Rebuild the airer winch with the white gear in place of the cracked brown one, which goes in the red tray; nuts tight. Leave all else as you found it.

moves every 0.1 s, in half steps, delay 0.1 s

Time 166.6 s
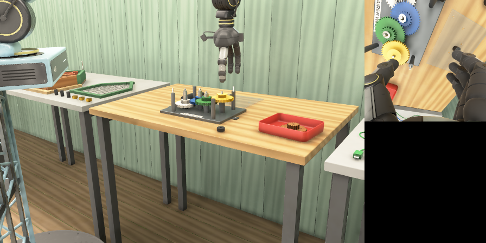C518 R544554592502600506537494593113t500428676i530564678m500563678r470564678e467417536

R512516533500524500500t500509499i500488500m500488500r500489500
R511522536500524500500t500509499i500488500m500488500r500489500
R512524537500526500500t500510500i500488500m500488500r500488500
R513524539500530500500t500510500i500488500m500488500r500488500
R513526539499530498500t500511500i500488500m500488500r500488500
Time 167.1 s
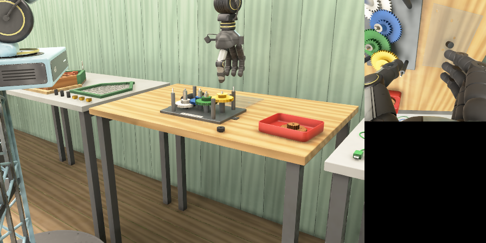C518 R547558601503600505557494582084t500439676i530546678m500546678r470547678e469423546

R514526541501530497500t500510500i500488500m500488500r500488500
R514526541502530499500t500510500i500489500m500490500r500489500
R514524541502530499500t500511500i500495500m500495500r500494500
R514526541499530498500t500512500i500496500m500496500r500496500
R513524542499530498500t500512500m500498500
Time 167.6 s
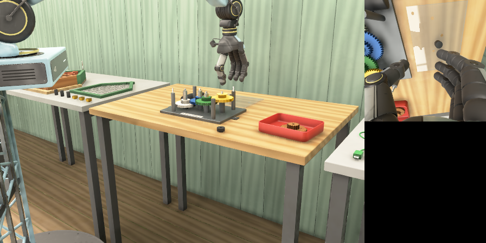C518 R551564611505600504577494563055t500454676i530532678m500532678r470532678e470431557

R512524537500528500500t500512500
R513522535502526499500t500506499i500496499m500496499r500495499
R511524531502524499500t500501500i500500499m500500499r500499500
R508522528500520500500t500502500i500501500m500501500
R506526520500516500500t500502500
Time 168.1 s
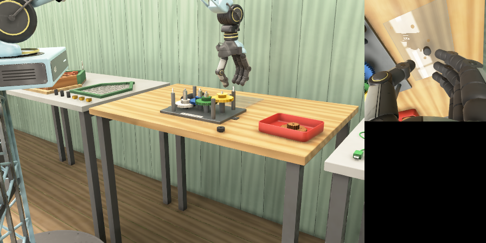C518 R554569621505600503590494543041t500465676i530529677m500529677r470529678e470440565

R507528515499512498500t500503500
R504528509501508497500r500501500
R502526506
R501522502500502500500
R500516500
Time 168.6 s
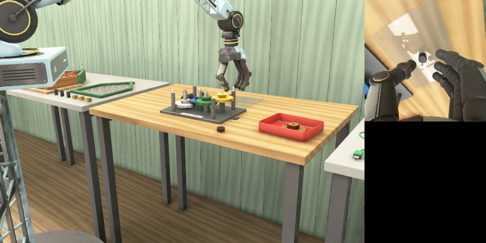C518 R555576624506600502593494536040t500467676i530531678m500531678r470530678e471445568

R500510500
hold
hold
hold
R500516500
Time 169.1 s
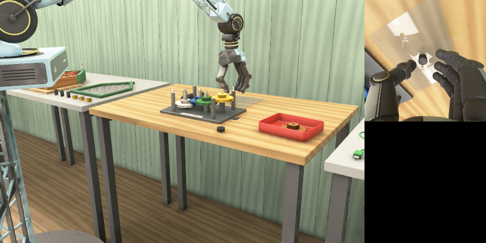C518 R555577624506600502593494536040t500467676i530531678m500531678r470531678e471446569

R500530500
R498536501
R500528500
R500516500
hold
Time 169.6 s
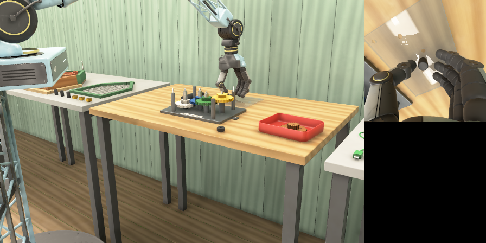C518 R555583624506600502593494536040t500467676i530531678m500531678r470531678e473450570

hold
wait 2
Rt500508500m500490500
hold
Rm500490500
Rt500505500m500489499
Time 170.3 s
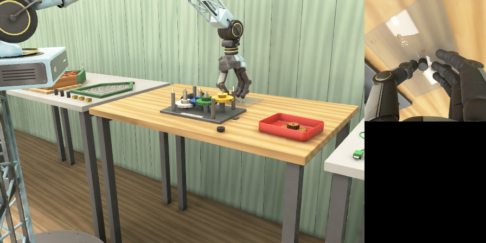C518 R555583624506600502593494536027t500472676i530531678m500523678r470531678e473450570

Rt500506499m500489498
Rt500507499m500489498
Rt500507499m500488497
hold
Rt500507498
Rt500507497
Rt500507496
Rt500507495
hold
R499500498502500496500
R497496499503500493500
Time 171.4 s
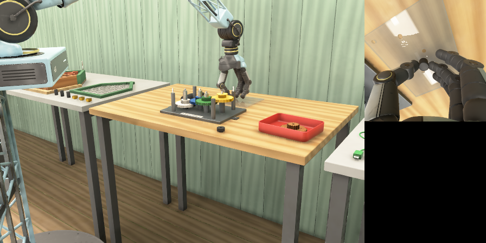C518 R556584624506600502593493536018t500474675i530531678m500516678r470531678e472449570

R497492499503500491500
R499488498503500491500
R499484498
R500478500502500496500
R500474500
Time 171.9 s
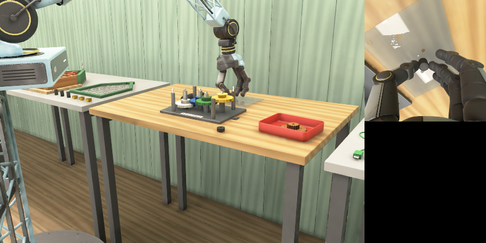C518 R555581624513599505592486536018t500475674i530531678m500516679r470531678e469443569

R499462498
R497444495
R491430489
R486418483
R483412478
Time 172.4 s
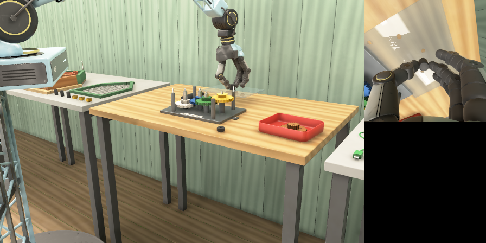C518 R555570623514599505592485536018t500475674i530531678m500517679r470531678e467436567

R475422469
R466442458
R453460442
R445470429
R436474420
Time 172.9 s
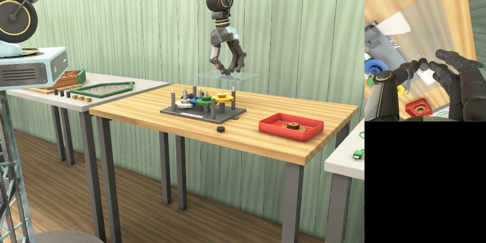C518 R546552612514599505592485536018t500475674i530531678m500517679r470531678e456415556

R434474416499498503500
R433474415
R433476415
R439482420498500501500
R446492430
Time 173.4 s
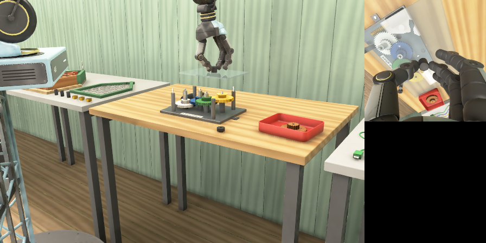C518 R529546590514599506592485536018t500475674i530531678m500517679r470531678e445399543

R456516443
R464538454
R478548474
R490546488
R498528497
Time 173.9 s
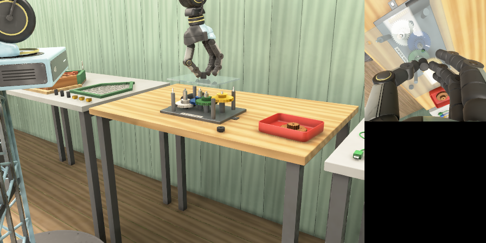C518 R520552579513599506592486537018t500475674i530531678m500517679r470531678e444398540

hold
hold
hold
hold
R499502498501498497500
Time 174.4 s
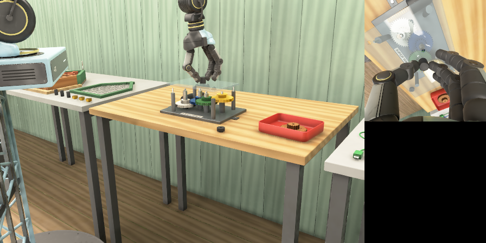C518 R520554579513599505592486537018t500475674i530531678m500517679r470531678e445399541

R496504498503498493500
R496506498503498493500
R499508498
R500510500
R500512500
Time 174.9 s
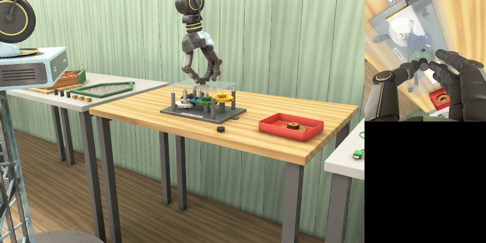C518 R519556579516598507591482538018t500475674i530531678m500517679r470531678e445398541

R499512498
R499512498
R500512500
R500512500
R500512500
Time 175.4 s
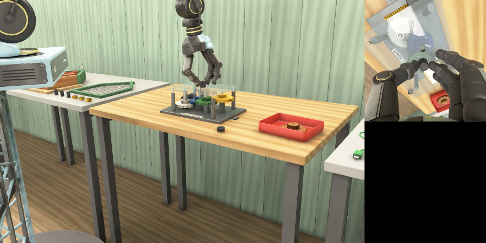C518 R519559579516598507591482538018t500475674i530531678m500517679r470531678e447400542

R500512500
R500512500
R500512500
R499512498
R499510498
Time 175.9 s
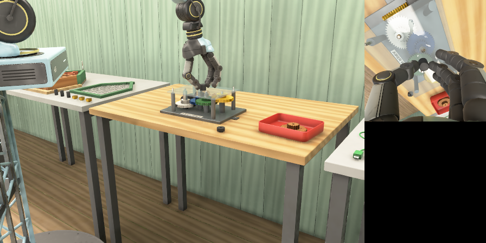C518 R519562579516598507591482538018t500475674i530531678m500517679r470531678e448402543

R500500500
hold
hold
hold
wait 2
R500502500499500503500t500500501m500492497
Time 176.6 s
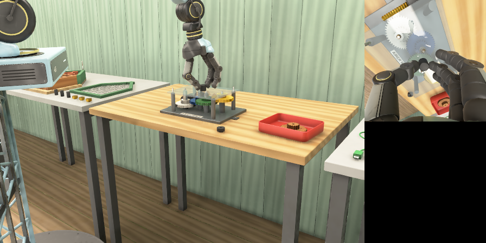C518 R519562579516598507591482538018t500475674i530531678m500517679r470531678e448402543

R500500500497500507500m500498499
R500500500495500510500t500500499m500501500
R500502500495498510500t500500499i500501500r500501500
R502502499495498510500i500502500m500501500r500502500
R502498499496500512500t500499500m500501500
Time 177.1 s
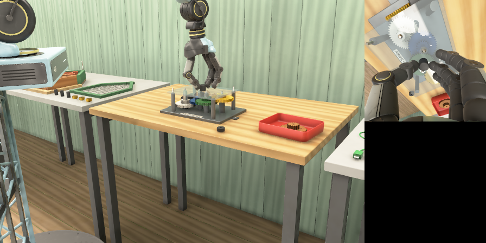C518 R519562579509600503592490539022t500474674i530531678m500518679r470531678e450403543

R501484502498500511500t500497500i500504500m500503500r500504500
R500468504497498509500i500502500r500502500
R500450519495488508500t500497500i500501500r500501500
R500446538495476508500t500497501i500499500m500504499r500498500
R505464559498462504500t500497501i500498500m500507499r500497500
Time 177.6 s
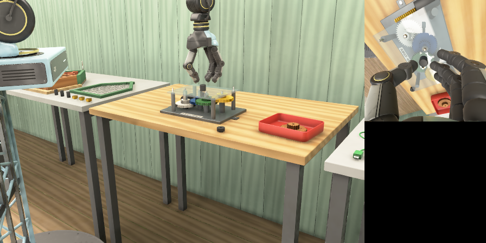C518 R520552582501600500589499546028t500470674i530534678m500522679r470534678e449402542

R503490574499450503500i500497500m500509499
R502516589500440500500t500498501i500497500r500498500
R503532600500434500500
R502538606500430500500
R503540608502428499500
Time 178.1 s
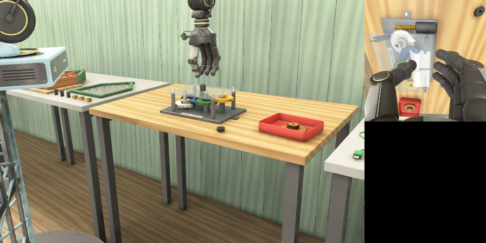C518 R520555605500600499553501585039t500468676i530531678m500530678r470531678e456410549

R503540608502428499500
R504542609502428499500
R502544610502428499500
R503546608502430499500
R503544605502430499500
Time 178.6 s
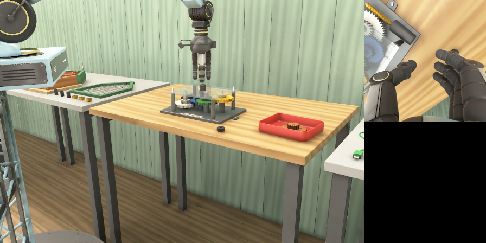C518 R521565633500600499492501600040t500468676i530531678m500530678r470531678e465428560

R504546602502432499500
R502548589502442499500
R501550568502454499500
R501550542502472499500
R500546519502486499500
